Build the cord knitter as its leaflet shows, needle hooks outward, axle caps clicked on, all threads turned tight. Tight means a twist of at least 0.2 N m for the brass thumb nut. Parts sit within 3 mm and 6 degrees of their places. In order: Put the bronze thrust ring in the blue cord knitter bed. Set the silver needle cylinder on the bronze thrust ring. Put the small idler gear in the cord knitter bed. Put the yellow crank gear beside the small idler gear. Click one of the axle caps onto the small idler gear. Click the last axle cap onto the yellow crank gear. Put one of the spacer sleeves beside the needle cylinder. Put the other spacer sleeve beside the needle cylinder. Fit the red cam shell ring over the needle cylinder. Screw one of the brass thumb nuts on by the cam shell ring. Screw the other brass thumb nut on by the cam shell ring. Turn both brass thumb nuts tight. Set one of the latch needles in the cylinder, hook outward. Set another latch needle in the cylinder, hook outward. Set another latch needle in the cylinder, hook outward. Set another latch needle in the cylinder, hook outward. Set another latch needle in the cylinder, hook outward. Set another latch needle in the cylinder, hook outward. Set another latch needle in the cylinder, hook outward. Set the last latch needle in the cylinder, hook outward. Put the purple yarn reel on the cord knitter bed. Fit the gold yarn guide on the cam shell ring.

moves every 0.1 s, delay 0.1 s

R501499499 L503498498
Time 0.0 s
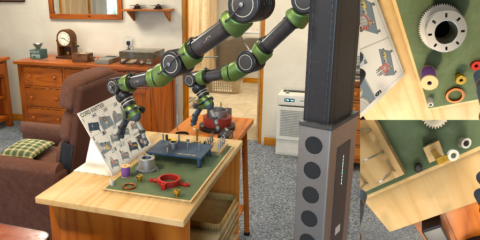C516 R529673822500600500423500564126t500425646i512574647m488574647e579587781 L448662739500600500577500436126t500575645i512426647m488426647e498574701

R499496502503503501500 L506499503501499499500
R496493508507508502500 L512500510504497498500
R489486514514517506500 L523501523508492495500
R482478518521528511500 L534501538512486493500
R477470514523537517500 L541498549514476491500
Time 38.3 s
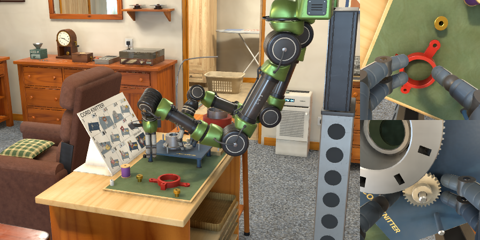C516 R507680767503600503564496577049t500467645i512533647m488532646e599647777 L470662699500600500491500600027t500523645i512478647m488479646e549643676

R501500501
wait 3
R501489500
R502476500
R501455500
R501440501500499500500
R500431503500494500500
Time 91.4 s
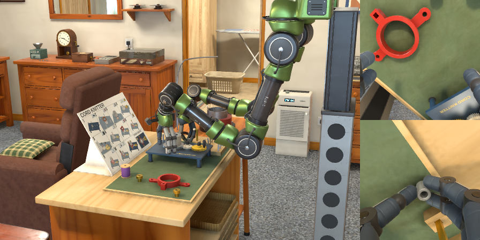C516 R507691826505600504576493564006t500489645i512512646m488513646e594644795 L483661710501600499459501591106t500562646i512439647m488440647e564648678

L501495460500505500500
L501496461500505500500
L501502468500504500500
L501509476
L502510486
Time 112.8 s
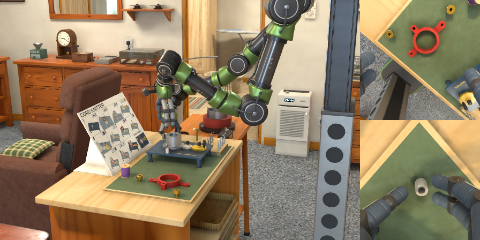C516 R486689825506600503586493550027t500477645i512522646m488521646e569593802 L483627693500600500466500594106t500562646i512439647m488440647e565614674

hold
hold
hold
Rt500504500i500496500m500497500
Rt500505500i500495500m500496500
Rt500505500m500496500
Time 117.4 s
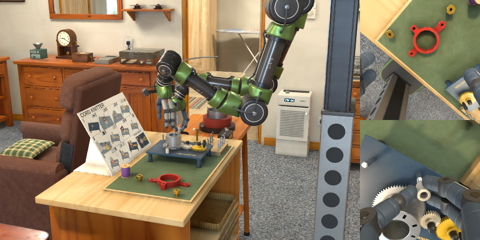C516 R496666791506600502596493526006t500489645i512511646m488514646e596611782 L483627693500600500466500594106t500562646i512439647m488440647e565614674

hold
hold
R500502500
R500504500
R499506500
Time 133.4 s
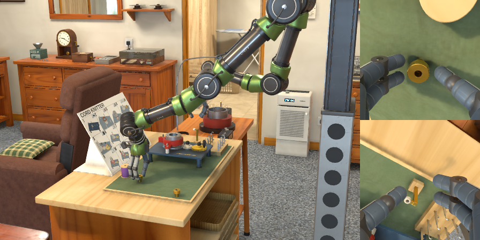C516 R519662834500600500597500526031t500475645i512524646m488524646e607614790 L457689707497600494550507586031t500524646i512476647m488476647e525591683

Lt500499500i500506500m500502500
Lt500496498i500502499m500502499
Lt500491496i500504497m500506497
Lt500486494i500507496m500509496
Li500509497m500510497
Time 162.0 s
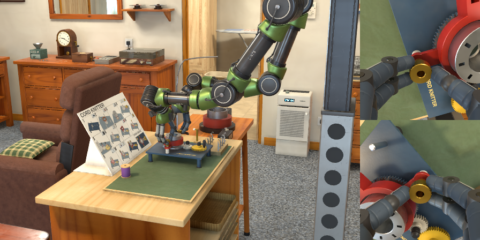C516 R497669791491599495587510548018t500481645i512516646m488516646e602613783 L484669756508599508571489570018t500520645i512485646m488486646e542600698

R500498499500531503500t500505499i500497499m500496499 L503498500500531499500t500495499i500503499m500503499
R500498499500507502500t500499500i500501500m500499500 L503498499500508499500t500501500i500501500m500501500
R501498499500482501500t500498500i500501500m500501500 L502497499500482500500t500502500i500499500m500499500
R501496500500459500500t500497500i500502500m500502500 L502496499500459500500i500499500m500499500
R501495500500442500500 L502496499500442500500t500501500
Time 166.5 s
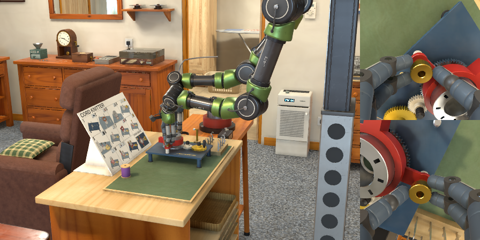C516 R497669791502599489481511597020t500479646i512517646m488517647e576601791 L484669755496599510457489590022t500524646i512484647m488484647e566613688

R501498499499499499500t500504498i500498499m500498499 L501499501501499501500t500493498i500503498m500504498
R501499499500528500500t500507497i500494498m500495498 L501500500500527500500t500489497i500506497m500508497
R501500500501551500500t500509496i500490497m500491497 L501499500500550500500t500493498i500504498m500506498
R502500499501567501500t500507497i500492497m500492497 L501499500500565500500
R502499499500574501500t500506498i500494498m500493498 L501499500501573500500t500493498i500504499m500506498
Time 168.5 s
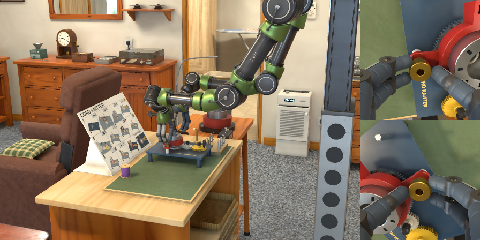C516 R497668791494599491556511582023t500478645i512519646m488518646e593610787 L484668756504599510532489594022t500522645i512482647m488483646e552607693

R499500500499421501500t500501500i500501500m500502500 L502500500502423501500
R500501499498426500500t500503500i500495500m500496500 L502501500502428501500i500505500m500505500
R500500498499440499500t500501500 L501501500502441502500i500505500m500505500
R501499498499460499500t500499500 L501499501502461502500i500505500
R502498499499487499500t500502499i500499499m500500499 L501499501502487501500t500497499i500500499m500500499
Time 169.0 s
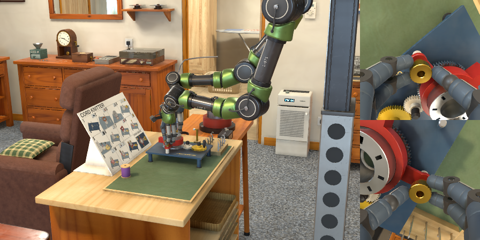C516 R497669791503599489470512595021t500479645i512516647m488516647e572597792 L484669756494599510448489585021t500522646i512484647m488484647e569613687

R501499499500513500500t500507498i500496498m500497498 L501499500501513501500t500493498i500502499m500503499
R501500499500540500500t500511497i500492497m500493498 L501499500500539500500t500492497i500504498m500505498
R502500499500559500500t500506498i500494498m500494498 L501499500500559500500
R502499499500571500500 L501499500500570500500t500492498i500506498m500506498
R502499499500577501500t500507498i500494498m500493498 L501499500501576500500t500491497
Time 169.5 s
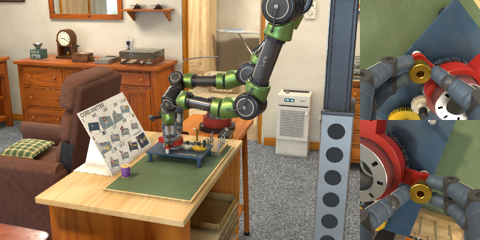C516 R497669791499599489514511598018t500481644i512516646m488516646e583605790 L484669756499599511489489599018t500520645i512485646m488484646e562611689

R502499499500579501500t500508498i500493498 L501499500501577500500t500490497i500506498m500506498
R502499499499578501500m500493498 L501498500501576499500t500493498i500504499m500504499
R502499499499576502500 L501498500501573499500t500492498i500505499m500505499
R501499499500571502500t500509497 L501498499501568498500t500493499i500504499m500504499
R500499498500559503500 L502498499501557498500t500493498i500505498m500505498
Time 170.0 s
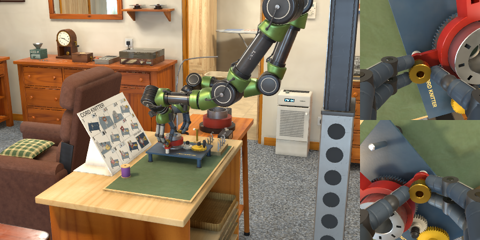C516 R497669791491599495591510540018t500481645i512515646m488515646e603613782 L484669756508599507577489563018t500520645i512485646m488484646e541599700

R500498498500545503500 L502498499500544499500t500491497
R500498499500528503500 L503498499500528499500t500490497i500506498m500506498
Lt500492497m500506498
R500499499501506501500t500505498i500496498m500495498 Lt500491497i500507498m500507498
Li500508497m500508497
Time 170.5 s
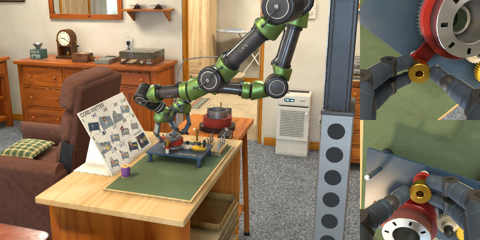C516 R497669791488599499599512501018t500481644i512515646m488516646e607615780 L484669756512599504595488529018t500519645i512484646m488484646e533590706

Rt500506498i500495498m500494498
Rt500505499m500495499
R501499499500499500500t500504499i500496499 L502499499500498500500t500493498i500507498m500506498
R501499499500491500500t500501500i500499500m500498500 L502499499500491500500t500498499i500502499m500502499
R501499500500481500500t500499500i500501500m500501500 L502499498500480500500t500501500i500499500m500499500
R501498500500464500500t500498500i500502500m500502500 L501497498500463500500t500502500i500498500m500498500
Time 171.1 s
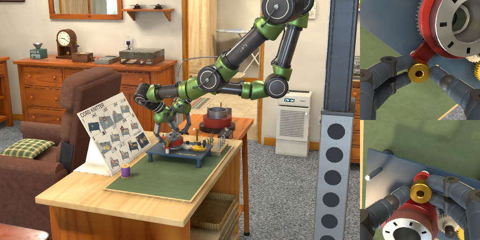C516 R497669791488599500599512502019t500481645i512517646m488517646e607615780 L484669756512599504595487529018t500519645i512484646m488483646e533590706

R501496500500448500500 L501496498500448500500t500502500i500498500
R501495499500435500500 L501495498500435500500m500499500
R500495499499427501500 L502496499501428500500t500501500
R499496500499423501500 L502497500501425500500
R498497500498421501500 L502498500501424500500
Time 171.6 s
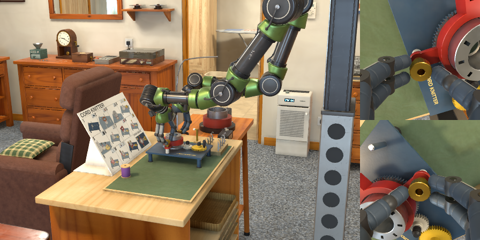C516 R497668791493599493571510569023t500478645i512519647m488519646e596611786 L484668755506599509550489586024t500522645i512481646m488481646e550606694

R499499500499421501500 L502499500501424501500
R499501500498422500500t500501501i500498500m500498500 L502501500501424501500t500501500i500502500m500502500
R501501499499433500500t500503501i500495500m500495500 L502501501502435502500i500505500m500505500
R501499498499448499500t500504500 L502500501502449502500
R502499498499474499500t500502499i500499499m500499499 L501498501502475502500t500498500i500501500m500501500
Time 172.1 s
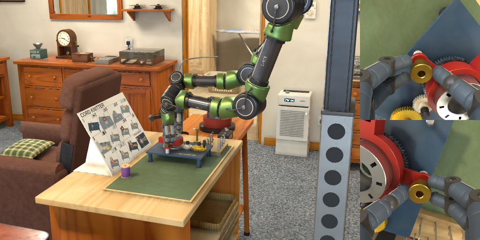C516 R497669791502599489481511597020t500479646i512516647m488517647e573598792 L484669755496599509457490590022t500523645i512484646m488484647e568613687

R501499499499499500500t500505498i500496498m500497498 L501498501502499501500t500494499i500502499m500503499
R501499499500528500500t500509496i500492496m500494497 L501499500501527500500t500490497i500504498m500506497
R501499499500551500500m500492498 L501500500500550500500t500490496i500507497m500508496
R502499499500567500500t500509497i500492498m500492498 L501499500500565500500t500491497m500507497
R502498499499574501500 L501499500501573500500t500490497i500507498m500507498
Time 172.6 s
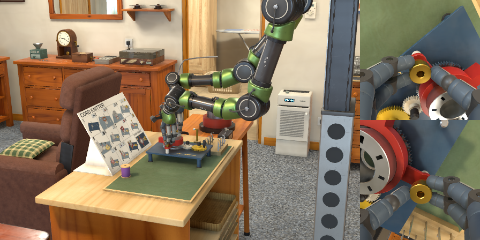C516 R497669791501599489496511599018t500481644i512516646m488516646e580603791 L484669756497599510471489595018t500520644i512486646m488485646e564612688

R502498499499577501500 L501498500501576500500
R502499499499578501500 L501499500501577499500
R502499499499576501500 L501499500501575499500
R502499499500573501500 L502498500501572499500
R501498498500564502500 L502498500501563499500
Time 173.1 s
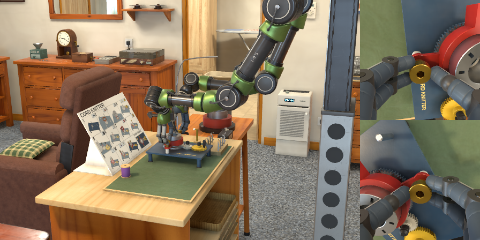C516 R497669791492599493576511564018t500481645i512515646m488516646e599612784 L484669756506599509556489582017t500520644i512486646m488485646e547603696

R500498498500552502500 L503498500500551499500
Rt500505499i500497499m500497499 L503498499t500495499i500503499m500504499
R500498499500508502500t500499500i500499500m500499500 L503498499500508499500t500501500i500501500m500501500
R501498499500482501500t500498500i500501500m500501500 L502498498500482499500t500502500i500499500m500499500
R501496500500459500500t500497500i500502500m500502500 L502497498500459500500t500502500i500499500m500499500
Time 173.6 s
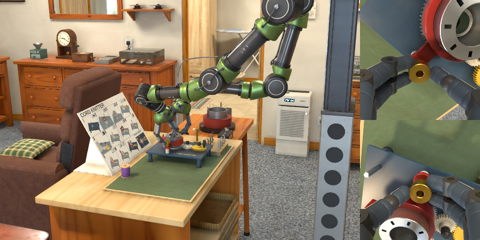C516 R497669791488599499599512507019t500480645i512516647m488517647e607614780 L484669756511599504593488534019t500520645i512484646m488483647e534592705

R500496500500441500500 L502496498500442500500m500500499
R500496500500430501500 L502496499500431500500t500501500i500500499
R499496499499425501500 L502496500501426500500
R499497499499422501500t500501500i500502500m500502500 L502497500502424500500
R499498500498421501500 L502498500502423500500
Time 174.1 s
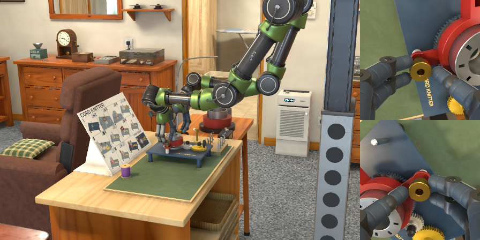C516 R497669791492599493571510569024t500477645i512518647m488518647e598612785 L484669756506599509550489586022t500522645i512483646m488483646e548604695

R499500500498421500500i500502500m500502500 L502500500502423501500
R500501499498427500500t500504500i500495500m500495500 L502501500502428501500t500501501i500503501m500503501
R501500498499440499500 L501500501502441502500
R502499498499460499500t500499500i500495500m500495500 L501499501502461502500t500499500i500499500m500499500
R502498499499486500500t500502499i500499499m500498499 L501498501502487502500t500494499i500502499m500503499
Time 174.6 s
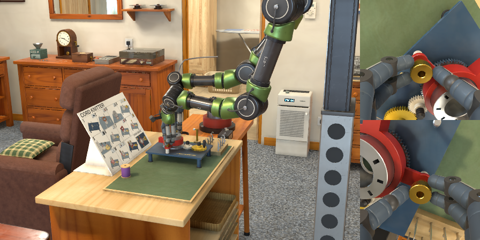C516 R497669791503599489475512596020t500480645i512517647m488517647e572597792 L484669755495599510452489587022t500524646i512485647m488484647e569613687

R501499499500513500500t500506498i500495498m500496498 L501499501501513501500t500490497i500505498m500507497
R501499499500540500500t500510497i500492497m500493497 L501499500500539500500t500489497i500507498m500509497
R501499499500560500500t500506498i500494498m500494498 L501499500500558500500t500491497
R502499499500572500500i500495498 L501499500500570500500t500491497i500508498
R502499499499576501500m500494498 L501499500501575500500
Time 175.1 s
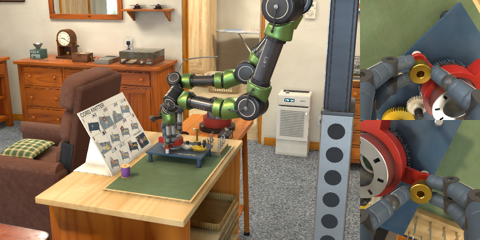C516 R497669791501599489496511599018t500481645i512516647m488517646e578602791 L484669756497599510471489595018t500520645i512486646m488485646e565612688

R502499499499578501500t500507498i500495498m500493498 L501499500501577500500
R502499499499577501500t500508497i500494497m500493497 L501499500501576499500
R502499499500575501500t500509497i500493498m500492497 L502499500501573499500
R501499499500570501500 L502498500501569498500
R501498499500558502500i500494498m500493498 L502498500501557498500
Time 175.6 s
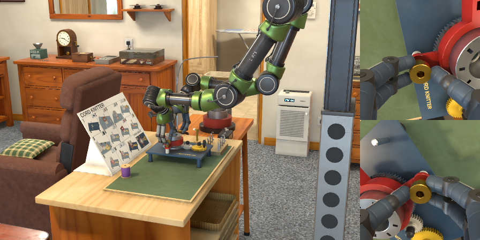C516 R497669791492599494582511556018t500481645i512516646m488516646e600613784 L484669756507599509564489576017t500520645i512486646m488485646e545602697

R500498499500544503500 L503498499500544499500
R500498499500527502500 L503498499500528499500
Rt500505499i500496499m500495499
R501498499501506501500m500495498
hold
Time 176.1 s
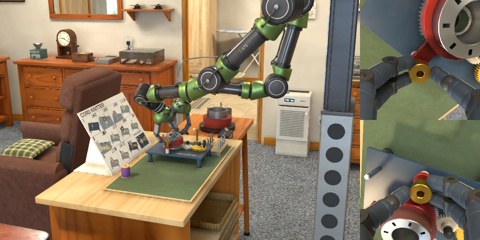C516 R497669791488599499599512502018t500481645i512516646m488517647e607615780 L484669756512599504595488529017t500519645i512485647m488484646e532590707

Rt500506498i500494498m500493498
R501498499500500500500t500505498i500495498m500494498
Li500509496m500508497
hold
R501499499500499500500t500504499i500497499m500496499 L502499498500498500500t500494498i500507497m500506498
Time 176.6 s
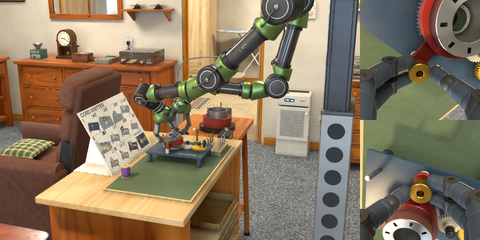C516 R497669791488599500599512501018t500481645i512516646m488517647e607615780 L484669756512599504595488527017t500519645i512485646m488484646e532590707

R501499499500491500500t500501500i500499500m500499500 L502499498500490500500t500498499i500502499m500502499
R501499500500481500500t500499500i500501500m500501500 L502499498500480500500t500501500i500499500m500499500
R501497500500464500500t500498500i500502500m500502500 L502497498500463500500t500502500i500498500m500498500
R501496500500448500500t500498500m500502500 L502496498500448500500t500502500i500498500m500498500
R501495499500435500500 L502496498500435500500
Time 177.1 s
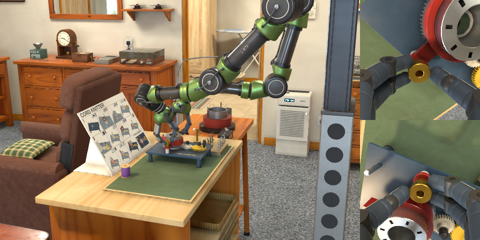C516 R497669791488599498598512516022t500479645i512518647m488518647e606614780 L484669756511599505590488542021t500521645i512483646m488482647e535593704

R500496499500427501500i500501500 L502496499501428500500
R499497500499423501500 L502497500501425500500
R499497500498422501500i500501500m500501500 L502497500501424500500
R499499500498421501500i500502500m500502500 L502499500501423501500
R499501500498422500500t500502501i500497500m500497500 L502501500501424501500t500501500i500502500m500502500
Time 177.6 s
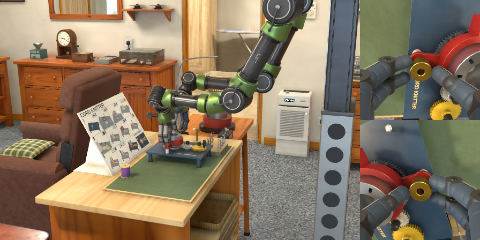C516 R497669791495599491547511588024t500478645i512519647m488520647e591609787 L484669755503599510522489597024t500523645i512482646m488481647e555608692

R500501499499433500500t500504501i500495500m500494500 L502501501502435502500i500504500m500505500
R501499498499448499500t500505500 L501500501502450502500i500504500
R502498498499474499500t500502499i500499499m500499499 L501499501502475502500t500498500i500501500m500501500
R502498499500499500500t500506497i500497498m500496498 L501498501501499501500t500493499i500503499m500503499
R502499499500527500500t500509496i500493497m500493497 L502499501501527500500t500490497i500506498m500507497
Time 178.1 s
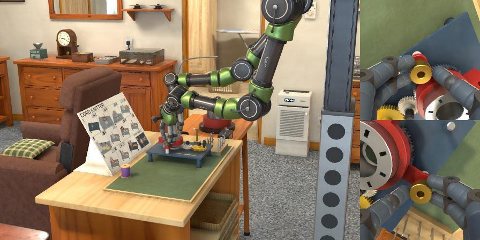C516 R497669791504599489466512593020t500480646i512518647m488518647e571597792 L484669755493599510445488583021t500522645i512485646m488483647e569614687

R502499500500551500500t500510496i500491497m500491497 L501499500500549500500
R502499500500567500500m500490497 L501499500500565500500t500492498i500507498m500508498
R502499500499575500500t500508497i500493498m500492497 L501499500501573500500i500506498m500507498
R502499499499577501500t500509497m500492497 L501499500501576500500
R502499499499578501500t500510497i500493498 L501499500502577499500t500490497i500506498
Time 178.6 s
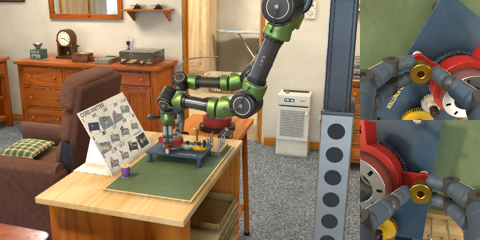C516 R497669791498599489525511596018t500481645i512516646m488516647e585606789 L484669756500599510499490599018t500520645i512486646m488485646e560610690

R502498499500576501500 L502499500501575499500
R502499499500573501500 L502499500501572499500
R501498499500564502500 L503498500500563499500
R501498498500552503500 L503498500500551499500
Rt500505499i500497499m500496499 Lt500495499i500503499m500504499
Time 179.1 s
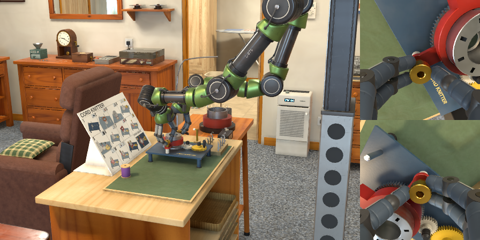C516 R497669791490599497596511525018t500481645i512515646m488516646e606614781 L484669756509599506586489550017t500520645i512486646m488485646e536594703

R501498499501508502500t500499500i500499500m500499500 L503498499500508499500t500501500i500501500m500501500
R501498499501482500500t500498500i500501500m500501500 L503498498500482499500t500502500i500499500m500499500
R501496500501459500500t500497500i500502500m500502500 L502497498500459500500t500503500i500499499m500499499
R500495500500442500500 L502496498500442500500i500499499
R500495500500430501500 L502496498500431500500t500501500
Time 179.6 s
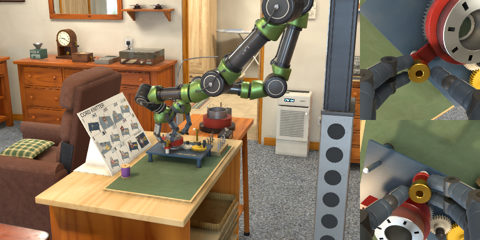C516 R497669791490599497595511530023t500478645i512518647m488518647e604614782 L484669756510599506583488554022t500522645i512483646m488482647e540598700

R499496499499425501500 L502496499501426500500t500498500
R499497499499422501500i500502500m500502500 L502497500501423500500
R499498500498421501500t500501500 L502498500502422500500
R499500500498421500500 L502500500502422501500
R500501499498426500500t500505500i500495500m500495500 L502501500502428501500t500501501i500503501m500504501
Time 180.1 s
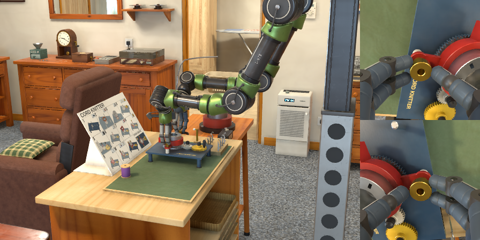C516 R497669791496599490537511592025t500478645i512519647m488520647e589608788 L484669755502599510512490599022t500522645i512483646m488483646e557609691

R500500498499440499500i500495500 L501500501502442502500
R501499498499460499500t500499500i500495500m500494500 L501499501502462502500t500498500i500499500m500500499
R502499499500487499500t500503499i500499499m500498499 L501498501502487502500t500493497i500502498m500502498
R502499499500513500500t500507497i500496498m500495498 L501499501501513501500t500492497i500503498m500504498
R502500499500540500500t500511496i500493497m500492497 L501499500500539500500t500495498i500503499m500504499
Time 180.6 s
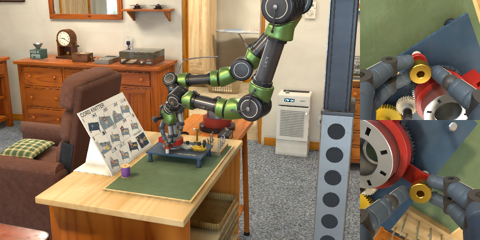C516 R497669791504599489467512594020t500480645i512517647m488517647e571597792 L484669756493599510446488583019t500520645i512484646m488483646e569614687

R502499499500559500500i500492497m500491496 L501499500500558500500t500495499i500503499m500504499
R502499499500572500500 L501499500500570500500i500504499
R502499499499577501500i500493498m500492497 L501499500501575500500t500493498i500505499m500505499
R502499499499578501500t500510497i500493498 L501499500501577500500t500492497m500505498
R502498499499577501500 L501498500502576499500
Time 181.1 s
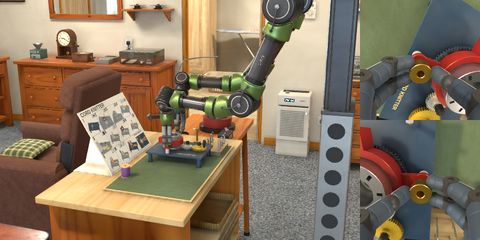C516 R497670791497599490535511593017t500482645i512516646m488516646e588607789 L484670756501599510509489599018t500520645i512485646m488484646e558610690

R502499499500574501500 L501498500501573499500t500491497i500505498m500506498
R501499499500570502500 L502498500501568499500
R501498499500558502500 L502498500500557499500
R500498499500544503500 L502498499500544499500i500506498
R500498499500527502500 L502498499500528499500
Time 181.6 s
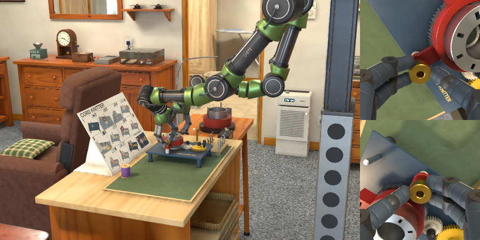C516 R497669791490599497596511524017t500481645i512515646m488516646e605614781 L484670756509599506586489551018t500520644i512485646m488484646e537596702

Rt500508497i500494498m500493498 Lm500507498
R501498499501506501500t500506498i500495498m500494498
hold
Rt500507498
Rt500506498
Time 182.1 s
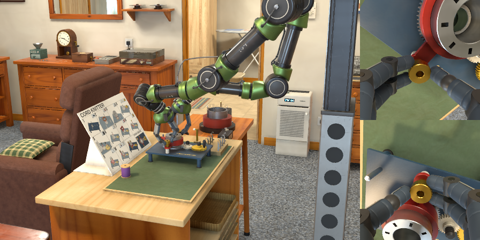C516 R497669791487599500599513501018t500482645i512516646m488517647e608615780 L484669756512599504595488528018t500519644i512485646m488484646e532590707

R501499499500499500500t500505499i500496499m500495499 L502498499500498500500t500494498i500505498m500506498
R501499499500491500500t500502500i500499500m500498500 L502498499500491500500t500498499i500502499m500502499
R501499500500481499500t500499500i500501500m500501500 L502498499500480500500t500501500i500499500m500499500
R501498500500464499500t500498500i500502500m500502500 L502497498500463500500t500502500i500498500m500498500
R501496500500448499500t500498500i500502500m500502500 L502496498500448500500i500499500m500499500
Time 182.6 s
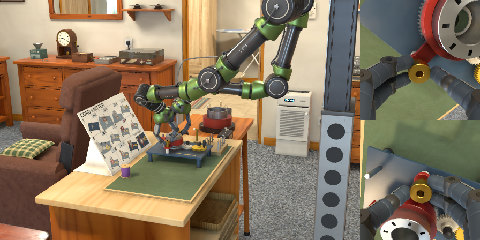C516 R497669791488599499599512511020t500480645i512518647m488518647e606614780 L484669756511599505592488537020t500520645i512483646m488482646e535593704

R501495499500435500500 L502496498500435500500
R500496499499427501500 L502496499501428500500
R499496500499423502500t500500499 L502497500501425500500
R499497500498422501500 L502497500502424500500
R499499500498421501500 L502499500502423500500
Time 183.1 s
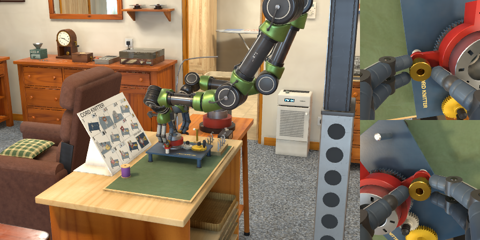C516 R497669791493599492564510576024t500478645i512519647m488519647e596611786 L484669756505599510541489591023t500522645i512483646m488482646e550606694

R499501500498422500500t500501501i500497500m500496500 L502501500502424501500t500502501i500501501m500502501
R500501499499433500500t500503501i500495500m500494500 L502501500502435501500i500504501m500504501
R501499498499448499500i500495500 L501500501502450502500t500500501i500499500m500501500
R502498498499474499500t500502499i500499499m500498499 L501499501502475502500t500494499i500503499m500503499
R502499499499499499500t500505497i500497498m500495497 L501499501501499501500t500490497i500506497m500506497
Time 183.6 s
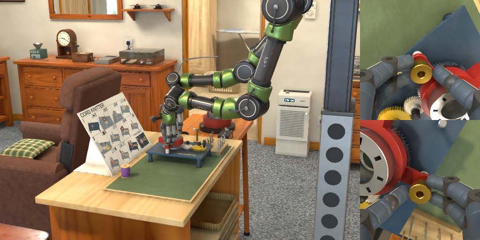C516 R497669791503599489470512595020t500480646i512516647m488516648e571597792 L484669755494599510448488585022t500523646i512484647m488483647e569614687

R501499499500527500500t500509496i500493497m500492496 L501500500500527500500t500490497i500507498m500508497
R501499499500551500500i500492497 L501499500499550500500t500494498i500505499m500506498
R502499499500567500500t500507498i500493498 L501499500500565500500t500494498m500506498
R502498499500575501500t500505499i500496499m500493498 L501499500501573500500t500493498i500505498
R502498499500577501500t500506498i500496499 L501499500502576500500t500492498
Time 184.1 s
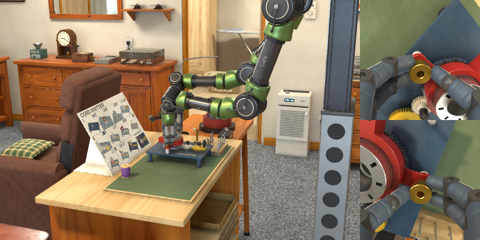C516 R497670791500599489505511599018t500481645i512515646m488516646e580603791 L484670756498599510480490597018t500520645i512485646m488485646e564612688

R502498499499578501500t500507498i500495499m500492498 L501499500502577499500i500506498
R502499499499576501500t500509497i500494498m500491497 L501498500501575499500t500491497m500506498
R502499499499573501500i500493498 L501498500501572499500i500507498
R501499498500564502500 L502498500500563499500t500491497m500507498
R500498498500552502500 L502498500500551499500t500490497
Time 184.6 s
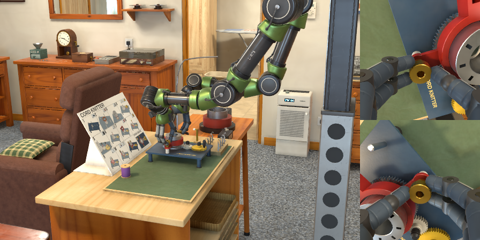C516 R497670791491599495591510539018t500481645i512515646m488515647e604614782 L484670756508599508577489563018t500520645i512486646m488485646e539597701

Rt500505499i500497499m500496499 L503498499500531499500t500495499i500504499m500503499
R500498499500508502500t500500501i500500499m500500501 L503498499500507499500t500501500i500501500m500501500
R501498499500482501500t500498500i500501500m500501500 L502498499500482499500t500502500i500499500m500499500
R501497500501458500500t500497500i500502500m500502500 L502496499500459500500t500503500i500499500m500498500
R501496500501441500500m500501499 L502496498500443500500i500499499m500499499
